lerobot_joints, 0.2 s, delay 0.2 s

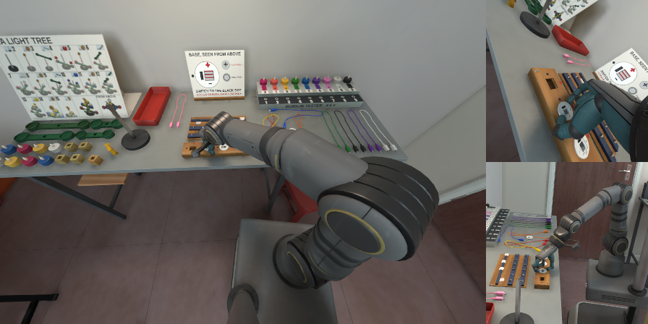R joints -31 1 16 114 -11 26 18, 371 327 18, 1 6 -100, 80 59 4, 17, tips 14 19 90, 14 61 92, 5 37 56. Torso joints 240. Base. Camera 10 166 478, 56 5 -83, 9 -100 0
{"j1.pos": -30.6, "j2.pos": 1.0, "j3.pos": 15.7, "j4.pos": 113.8, "j5.pos": -10.6, "j6.pos": 26.2, "j7.pos": 18.4, "grip.pos": 21, "thumb_x.pos": 14.1, "thumb_y.pos": 18.8, "thumb_z.pos": 89.9, "index_x.pos": 13.9, "index_y.pos": 60.6, "index_z.pos": 91.7, "middle_x.pos": 5.1, "middle_y.pos": 36.6, "middle_z.pos": 56.4, "t1.pos": 239.8, "forward.pos": 0.0, "left.pos": 0.0, "turn_left.pos": 0.0}

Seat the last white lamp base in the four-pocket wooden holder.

{"j1.pos": -30.6, "j2.pos": 0.6, "j3.pos": 15.7, "j4.pos": 113.5, "j5.pos": -10.1, "j6.pos": 26.8, "j7.pos": 17.9, "grip.pos": 25, "thumb_x.pos": 14.2, "thumb_y.pos": 16.5, "thumb_z.pos": 90.0, "index_x.pos": 13.4, "index_y.pos": 62.9, "index_z.pos": 91.8, "middle_x.pos": 5.1, "middle_y.pos": 36.6, "middle_z.pos": 58.9, "t1.pos": 239.9, "forward.pos": 0.0, "left.pos": 0.2, "turn_left.pos": 0.0}
